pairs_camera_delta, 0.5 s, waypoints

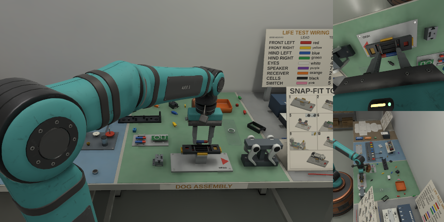R 127 103 879, -1 87 48, -100 0 -2, 43. Camera 616, 0 -87 -48

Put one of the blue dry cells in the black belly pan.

position x=-1 y=+7 z=+4 rotation rx=-0.1 ry=+0.7 rz=-1.4 grip=-7
